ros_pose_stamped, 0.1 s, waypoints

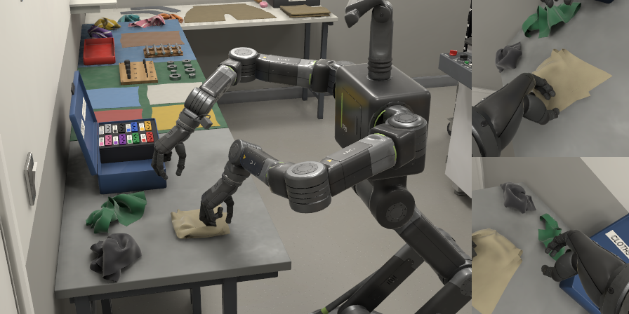R 587 -95 966, -1 5 -100, 98 20 0, 27, tips 15 26 125, 24 68 126, 6 68 126, -10 41 66, -21 39 59. L 469 54 877, -17 2 -98, -98 8 17, 27, tips 15 -26 125, 24 -67 125, 6 -67 125, -10 -40 66, -22 -39 60. Base. Camera 713 1536 1808, -17 -88 -44, -98 20 -1
right_pose: {position: {x: 0.5866, y: -0.0949, z: 0.9664}, orientation: {x: -0.630, y: -0.776, z: -0.016, w: 0.019}}
right_gripper: {position: 0.0268}
right_thumb: {thumb_x: 0.0150, thumb_y: 0.0259, thumb_z: 0.1246}
right_index: {index_x: 0.0240, index_y: 0.0676, index_z: 0.1256}
right_middle: {middle_x: 0.0063, middle_y: 0.0677, middle_z: 0.1257}
right_ring: {ring_x: -0.0102, ring_y: 0.0407, ring_z: 0.0658}
right_little: {little_x: -0.0215, little_y: 0.0387, little_z: 0.0593}
left_pose: {position: {x: 0.4690, y: 0.0536, z: 0.8769}, orientation: {x: 0.674, y: -0.734, z: -0.065, w: 0.058}}
left_gripper: {position: 0.0265}
left_thumb: {thumb_x: 0.0154, thumb_y: -0.0259, thumb_z: 0.1245}
left_index: {index_x: 0.0235, index_y: -0.0674, index_z: 0.1252}
left_middle: {middle_x: 0.0065, middle_y: -0.0673, middle_z: 0.1251}
left_ring: {ring_x: -0.0103, ring_y: -0.0404, ring_z: 0.0657}
left_little: {little_x: -0.0217, little_y: -0.0388, little_z: 0.0598}
base: {forward: 0.0000, left: 0.0000, turn_left: 0.000}

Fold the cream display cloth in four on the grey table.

right_pose: {position: {x: 0.5869, y: -0.0957, z: 0.9662}, orientation: {x: -0.627, y: -0.779, z: -0.015, w: 0.019}}
right_gripper: {position: 0.0269}
right_thumb: {thumb_x: 0.0150, thumb_y: 0.0254, thumb_z: 0.1243}
right_index: {index_x: 0.0240, index_y: 0.0677, index_z: 0.1256}
right_middle: {middle_x: 0.0064, middle_y: 0.0674, middle_z: 0.1252}
right_ring: {ring_x: -0.0103, ring_y: 0.0407, ring_z: 0.0660}
right_little: {little_x: -0.0211, little_y: 0.0387, little_z: 0.0593}
left_pose: {position: {x: 0.4672, y: 0.0637, z: 0.8769}, orientation: {x: 0.673, y: -0.735, z: -0.062, w: 0.057}}
left_gripper: {position: 0.0254}
left_thumb: {thumb_x: 0.0154, thumb_y: -0.0260, thumb_z: 0.1245}
left_index: {index_x: 0.0235, index_y: -0.0675, index_z: 0.1252}
left_middle: {middle_x: 0.0064, middle_y: -0.0671, middle_z: 0.1252}
left_ring: {ring_x: -0.0104, ring_y: -0.0400, ring_z: 0.0650}
left_little: {little_x: -0.0214, little_y: -0.0388, little_z: 0.0599}
base: {forward: 0.0000, left: -0.0001, turn_left: 0.000}
